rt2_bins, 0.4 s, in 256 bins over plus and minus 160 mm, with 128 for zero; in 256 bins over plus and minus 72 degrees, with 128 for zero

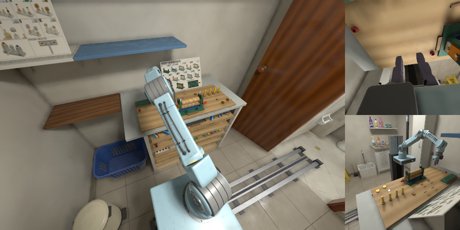R 717 19 1002, 1 -1 -100, 1 -100 1, 28. Base. Camera 16 156 1542, 65 -25 -72, -35 -94 0

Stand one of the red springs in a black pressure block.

0 153 198 104 128 110 128 157 128 128 128
